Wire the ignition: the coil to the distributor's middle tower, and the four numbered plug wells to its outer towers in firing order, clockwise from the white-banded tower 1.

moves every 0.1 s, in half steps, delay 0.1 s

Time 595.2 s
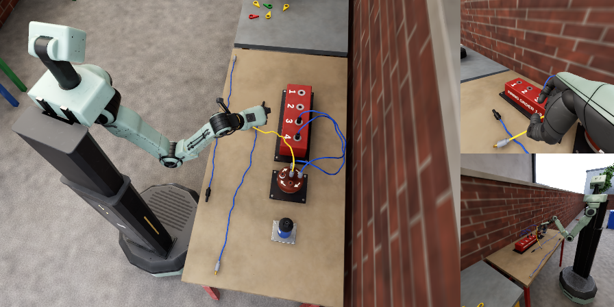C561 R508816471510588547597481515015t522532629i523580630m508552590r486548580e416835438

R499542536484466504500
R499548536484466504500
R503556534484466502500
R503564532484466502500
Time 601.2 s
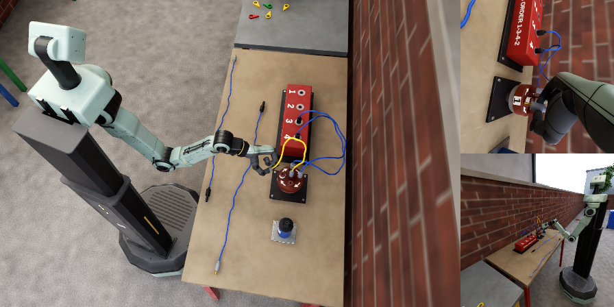C561 R523829408543567439583499556002t521541627i524571630m508554576r486552567e408839434

R522478402475506481500
R522480402477506481500
R524482401477506481500
R524486401477506481500
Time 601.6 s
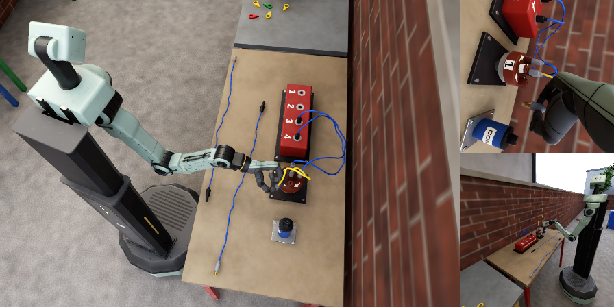C561 R529824385548549427585497553002t521541627i524571630m508554576r486552567e407839430

R524488399475506481500
R522492406477506483500
R520498416484506486500
R517504435490502489500
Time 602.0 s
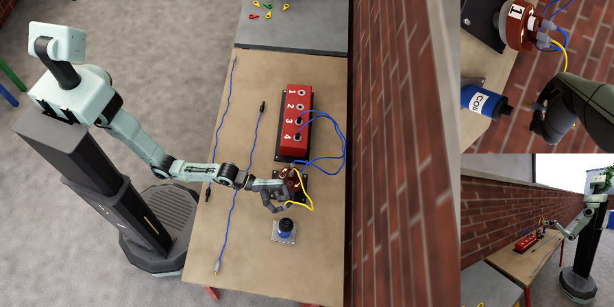C561 R534821364549530418587494550002t521541627i524571630m508554576r486552567e408838425

R512512456495500495500
R507512477
R503508492
hold
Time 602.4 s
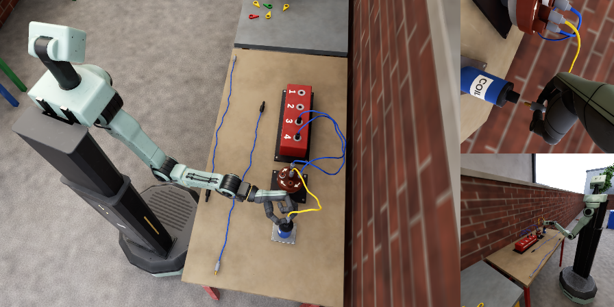C561 R536822355549526417587493549002t521541627i524571630m508554576r486552567e410836421

hold
hold
hold
hold
R500506500506502501500
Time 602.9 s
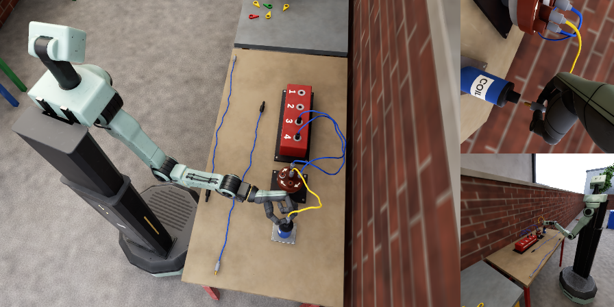C561 R536823355549526417587493549002t521541627i524571630m508554576r486552567e410836421

R500510500512502502500
R500510500515502504500
R500512500515502504500
R500512500510500502500
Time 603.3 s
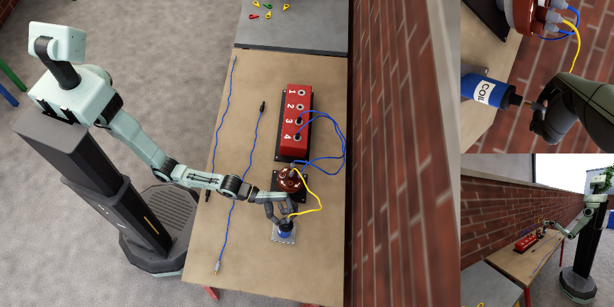C561 R536825355548534419588491547002t521541627i524571630m508554576r486552567e411836420

R500512500
R500508500500500500500
R500508502
hold
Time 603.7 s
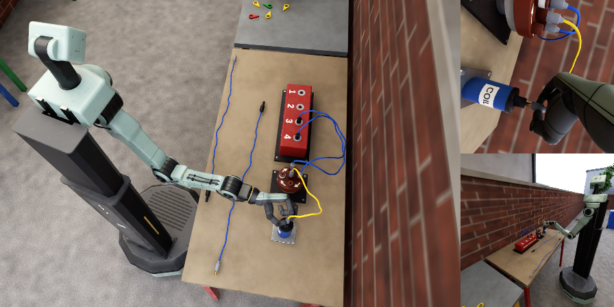C561 R536828355547537420588490547002t521541627i524571630m508554576r486552567e411836420

hold
R500502500
hold
R500504500
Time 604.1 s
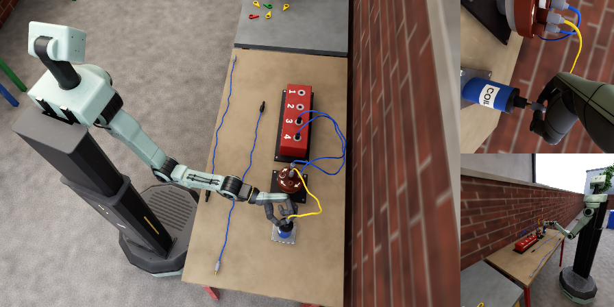C561 R536828355547537420588490547002t521541627i524571630m508554576r486552567e411836420

R498510498
R496516499
R496524499
R496530499
